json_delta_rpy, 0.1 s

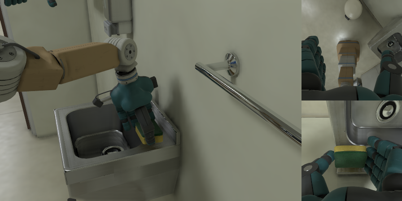R 418 -667 929, 18 -14 -97, 71 71 3, 80, tips 0 -56 181, 43 49 184, 14 49 184, -14 49 184, -43 49 184. L 642 -83 1251, 0 0 -100, 0 -100 0, 156, tips 0 97 180, 43 -93 183, 14 -93 183, -14 -93 183, -43 -93 183. Camera -300 -1045 1448, 80 39 -46, 42 -91 -3

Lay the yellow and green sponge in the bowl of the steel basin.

{"right": {"position": {"x": -1.5, "y": 3.4, "z": -0.3}, "rotation": {"roll": 0.0, "pitch": 0.1, "yaw": 0.7}, "grip": 0.42}}
